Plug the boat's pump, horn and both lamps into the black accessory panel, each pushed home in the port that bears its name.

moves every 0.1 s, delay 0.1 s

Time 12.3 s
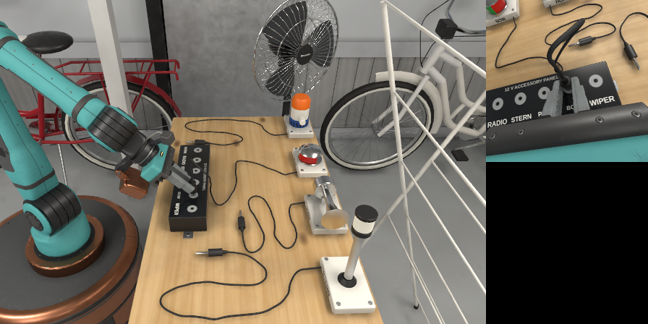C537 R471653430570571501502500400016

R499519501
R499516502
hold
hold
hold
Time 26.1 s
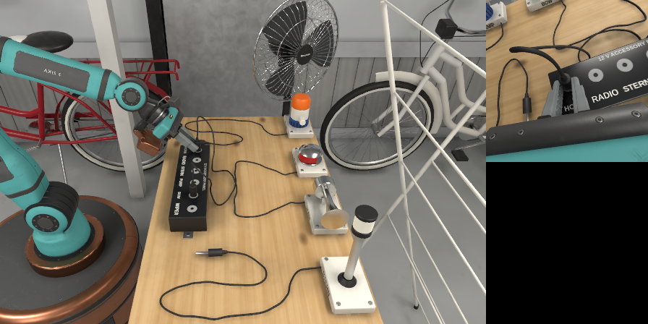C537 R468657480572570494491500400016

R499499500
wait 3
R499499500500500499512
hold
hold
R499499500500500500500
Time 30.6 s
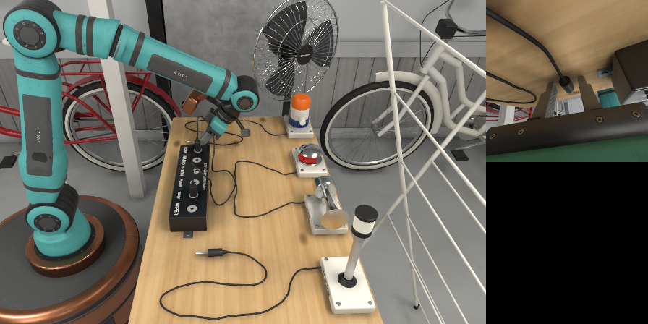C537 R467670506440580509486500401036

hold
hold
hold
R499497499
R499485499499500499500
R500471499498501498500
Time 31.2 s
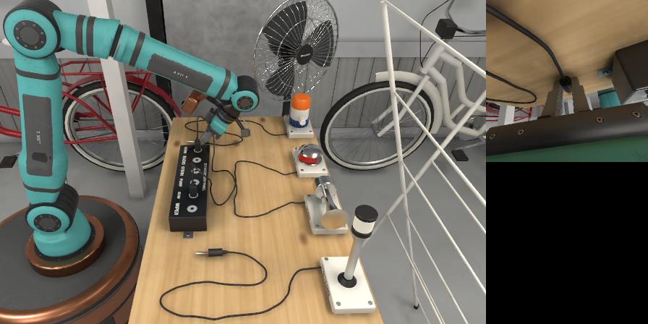C537 R467669506440580509486500401016

R501454499494503492500
R502443498490506486500
R506435494486508478500
R511430489483510473500
R521431476481511469500
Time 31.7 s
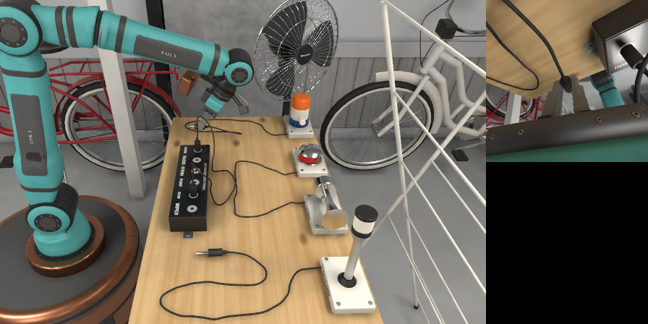C537 R469649505456590501478491403016

R530435463481511467500
R539446445482510466500
R544458430482509465500
R541475419483507465500
R534489414483506464500
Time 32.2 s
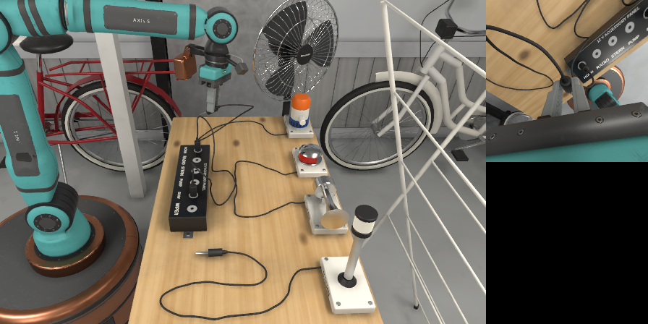C537 R483630485497598483459483410016

R518503413484505464500
R501513415485504463500
R479521421487501463500
R461527429488499463500
R451529443489497464500
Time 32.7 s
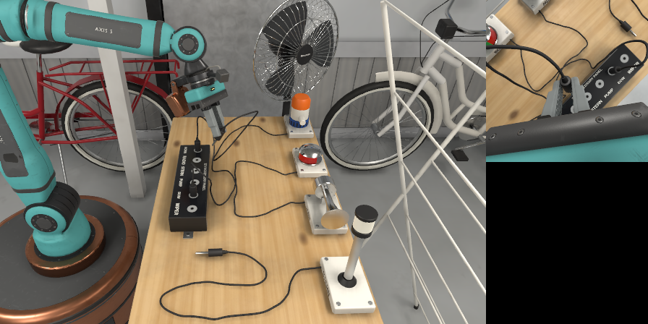C537 R486633457536587466449489415016

R451530458490496467500
R462529475492495473500
R475526487495495480500
R487519495
R494511499
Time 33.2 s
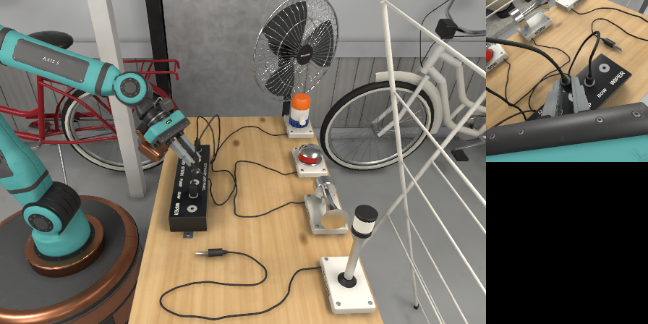C537 R471644443569562461451500413016

hold
hold
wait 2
R498502500500500499500
R498505500500500498500
R498508501
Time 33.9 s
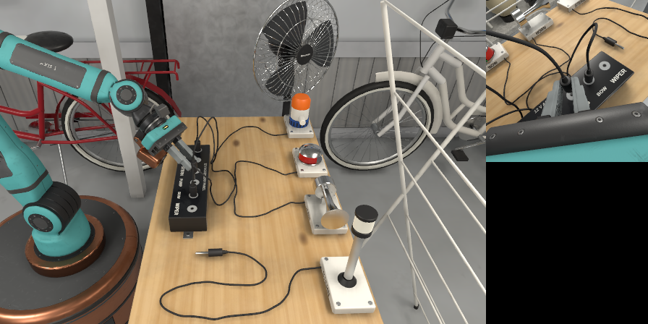C537 R470646443570561462452500413016

R498510501
R499513501
R499516500
R499518500
R499519500
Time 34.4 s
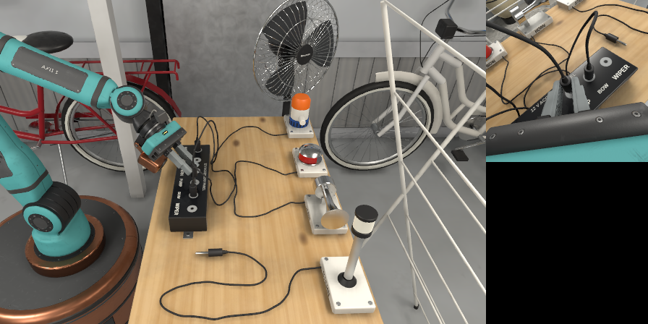C537 R470650443571559462452501413016

R499520500
R499520500
R499520500
R499522500
hold
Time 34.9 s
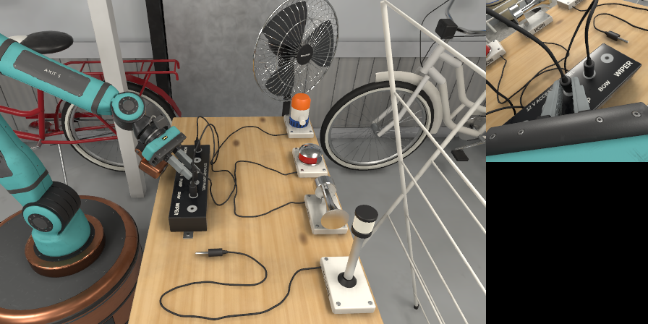C537 R470653443573557461452501412017

hold
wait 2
R499506500
R499502500
R499499500
R499498500
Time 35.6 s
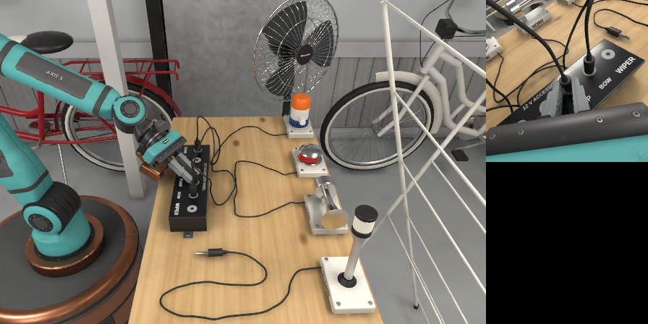C537 R470656443572558461452501412016

hold
hold
hold
hold
R499497500500500500512
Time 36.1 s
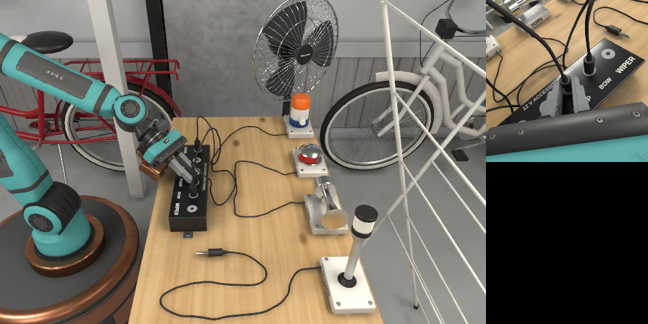C537 R470656443571559462452501412016

hold
R499498500
hold
R498493501502503499500
R495480501504509497500
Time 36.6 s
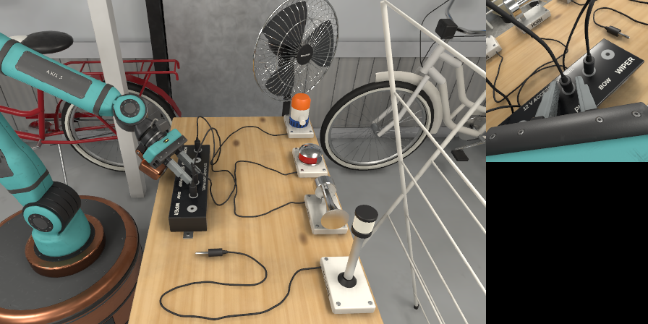C537 R470655443571559462452501413028

R491465501510520494500
R487453499516534490500
R487447495521545485500
R490446490523552481500
R495450484522555477500
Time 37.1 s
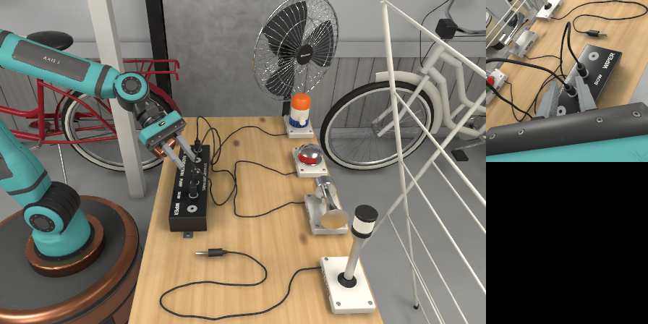C537 R467642442561560449426521436028

R502456478521557475500
R507464473519558473500
R510471470517558472500
R511478468515558471500
R511484468512558470500
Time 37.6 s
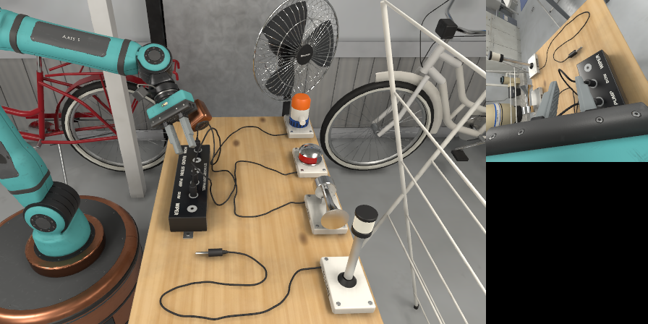C537 R469626432531562428421559517028

R511490468509558470500
R511495469507558469500
R511501470504558469500
R511507470502558468500
R511512471500559469500
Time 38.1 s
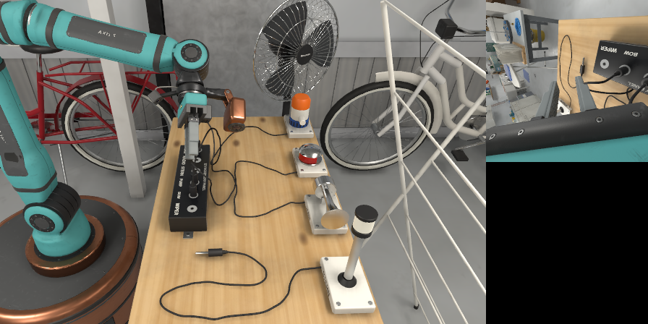C537 R474624420498565424483575564028

R511517471497559469500
R512520472495559469500
R512523472492559470500
R512525473490560471500
R512528473489560472500
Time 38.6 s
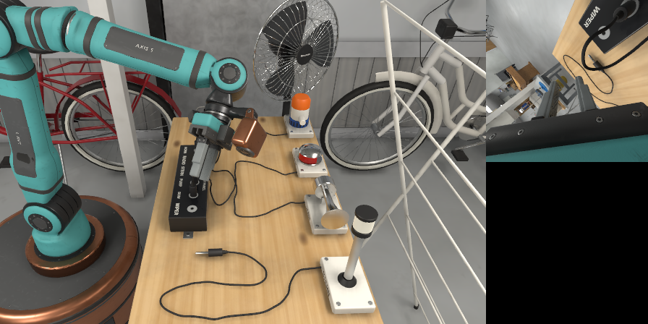C537 R479632409468568434559569542028

R513529474487561473500
R514530474485561475500
R514530475483561476500
R515530476482561478500
R514529478480562480500
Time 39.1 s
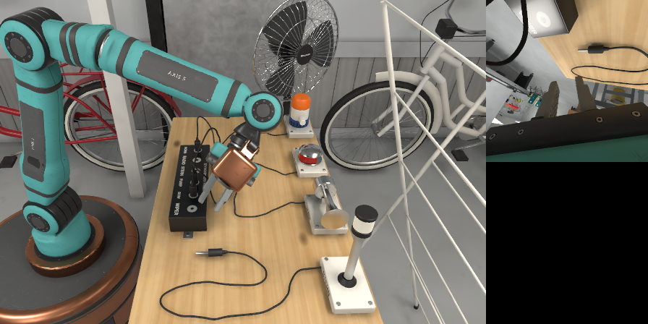C537 R484644400447573456585543470028

R512528481479562482500
R510526485478562484500
R508523489478561486500
R506520493480554488500
R504516496484543492500
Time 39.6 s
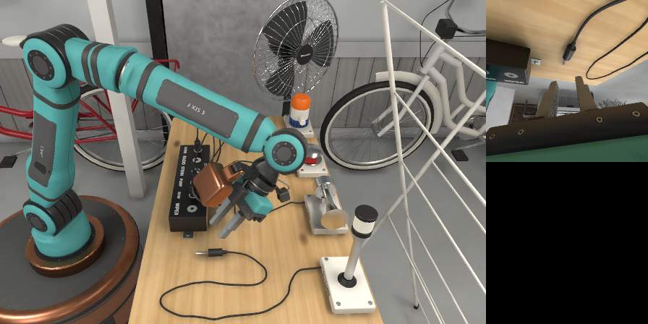C537 R489654394439577483539510408028

R502511499489528495500
R501506500494516497500
hold
hold
hold
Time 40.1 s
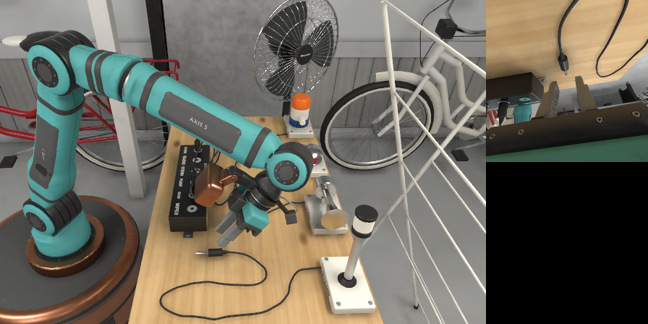C537 R489658393439579491515500401028

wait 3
R499499502
hold
hold
R497508502500500503507
R495518502500499505500
R493527502500499507500
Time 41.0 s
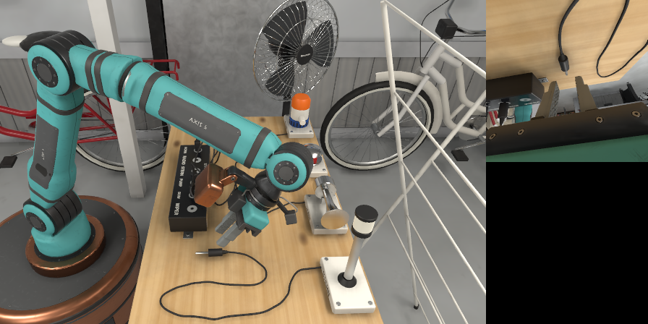C537 R489658393439579491515500401035

R493529501499499508500
R493525501499500507500
R495519501499500506500
R496512501
hold
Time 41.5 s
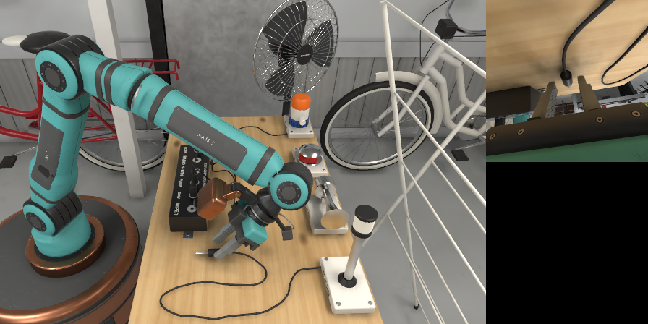C537 R487669393432572490515500401035

hold
hold
hold
R500498501500500500465
hold
hold
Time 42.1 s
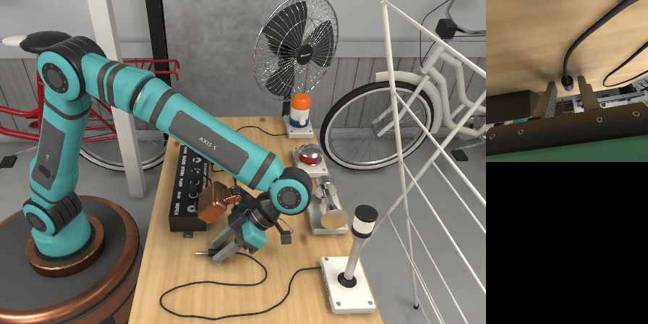C537 R487670393431572490515501401031

hold
R499493501
R499483501500500499500
R499469502500500495500
R500456504501501489500
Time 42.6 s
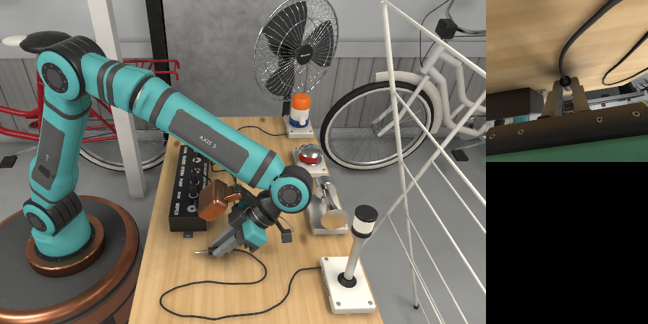C537 R487666393432572490515501401016

R499446509502501481500
R497439517502501475500
R494435528503501470500
R490432540503501468500
R486434550503501467500
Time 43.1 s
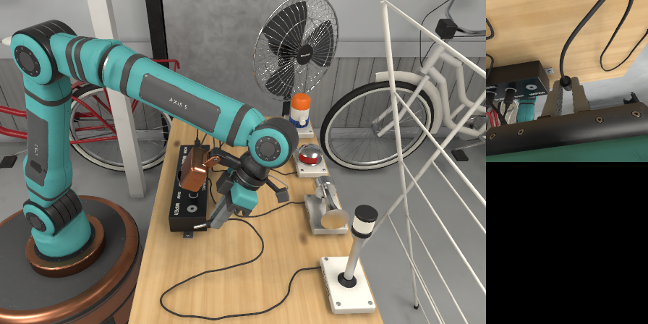C537 R486645400456590493514499401016

R483436558503502467500
R480443563503502467500
R479452565504502467500
R479465567504501466500
R479480567504501466500
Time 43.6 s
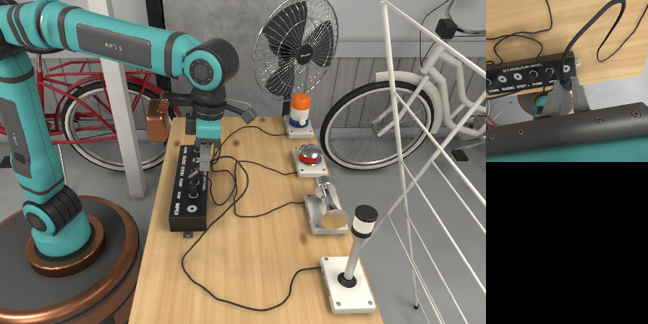C537 R479625420493600497512498401016

R479495566504501466500
R480509565504501467500
R481521561504501467500
R484531554504501467500
R487539545504501467500
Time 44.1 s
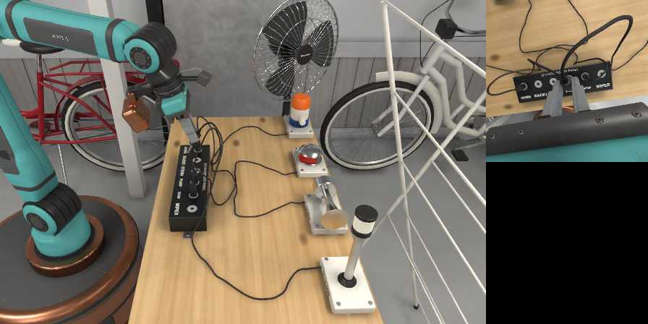C537 R472625444536593502510498400016

R491544534504501468500
R495546522503501472500
R497545512502501478500
R499536504501501485500
R499524501
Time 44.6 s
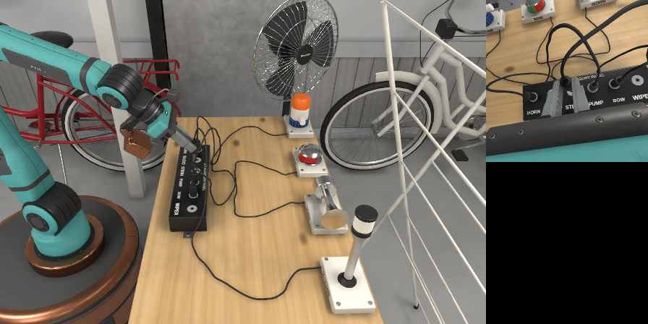C537 R470641456568573506508500400016

hold
hold
hold
hold
hold
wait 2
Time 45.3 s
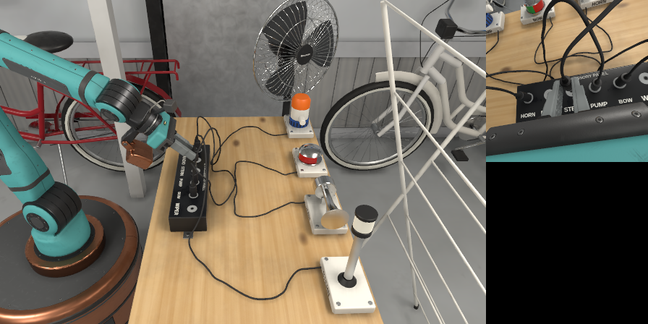C537 R470646456571570505508500400016

R499499499
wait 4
R499501500
R498503500
R498506500
R498508500
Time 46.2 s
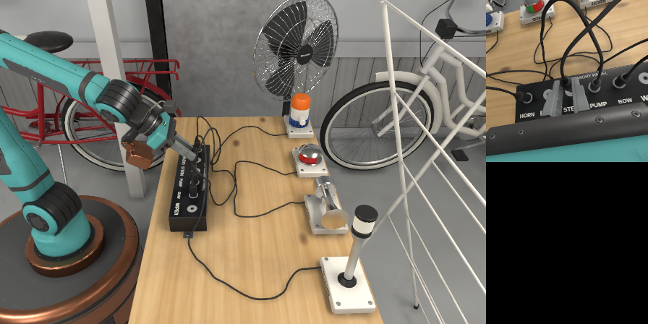C537 R470647455571570505508500400016

R499511500
R499515500
R499518500
R499520500
R499520501
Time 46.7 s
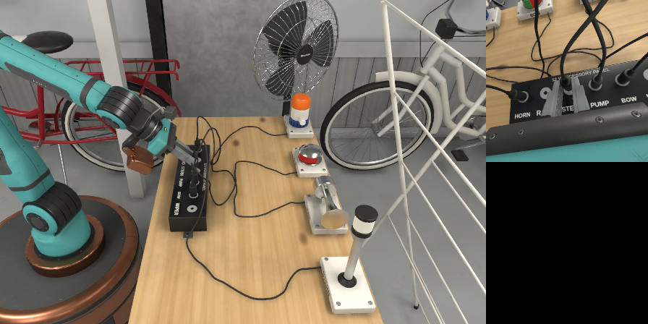C537 R469651455572569505508500400016

R499519500
R499520500
R500521500
hold
hold
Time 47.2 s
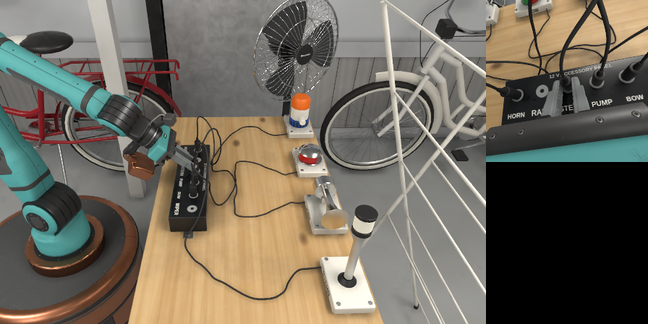C537 R469655455573568505508500400016

hold
R499506500
R499501500
R499499500
R499498500
R499497500
hold
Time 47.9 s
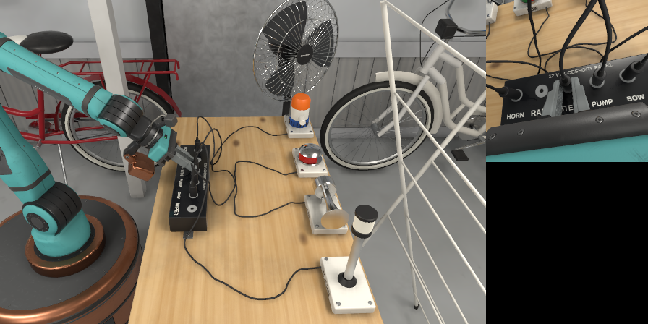C537 R469656455572569505508500400016

hold
hold
R499499500
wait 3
R499499500500500500512
hold
hold
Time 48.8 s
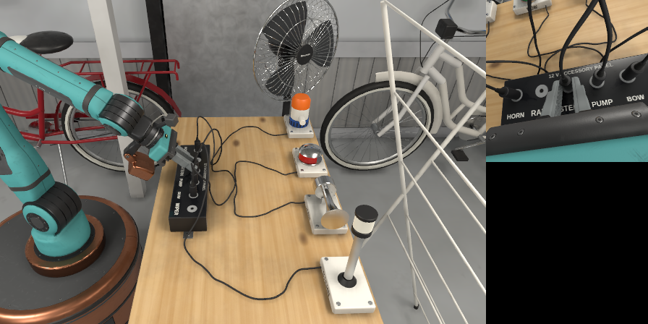C537 R469656455572570505508500400027

hold
R496496500
R490489500
R482479499
R473468499
R470465498
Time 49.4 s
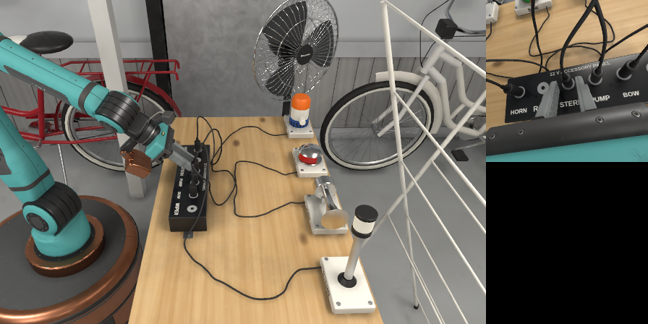C537 R466651455571570505508500400028

R477473499
R486485499
hold
hold
hold
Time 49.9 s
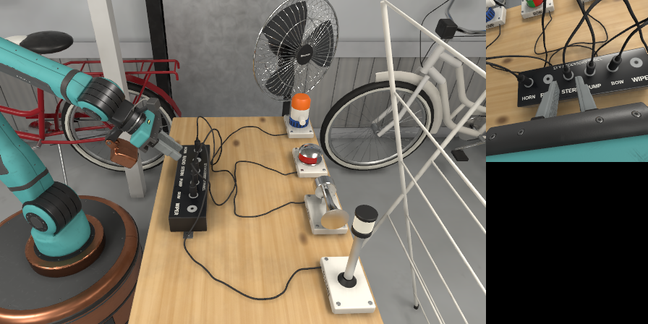C537 R460645455572570505508500400028

R495482500500500500540
R490464499500500500540
R485449499500500500540
R483445499500500500540
R485452499500500500538
R488462499
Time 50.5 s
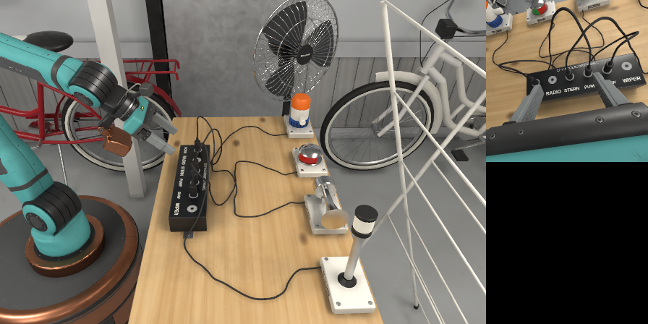C537 R456633454571570505508500400094

R493476500
hold
hold
hold
hold
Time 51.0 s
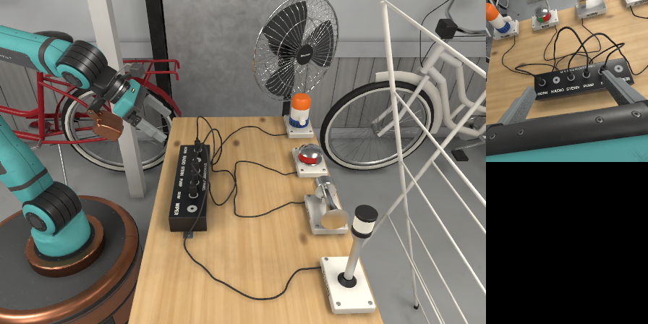C537 R454623454571570505508500400110

hold
hold
hold
hold
hold
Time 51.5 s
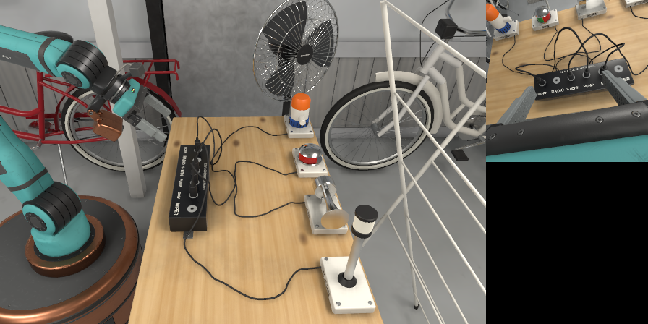C537 R454623454571570505508500400110

hold
hold
hold
hold
hold
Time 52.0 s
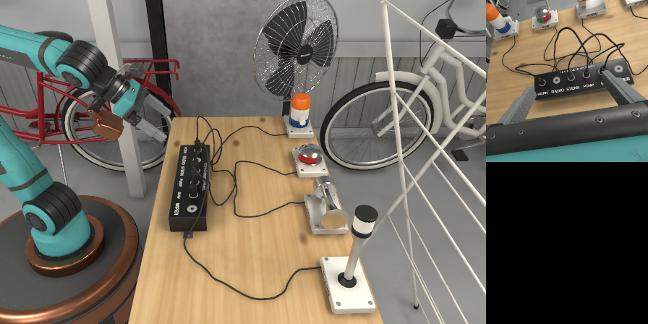C537 R454623454571570505508500400110

done
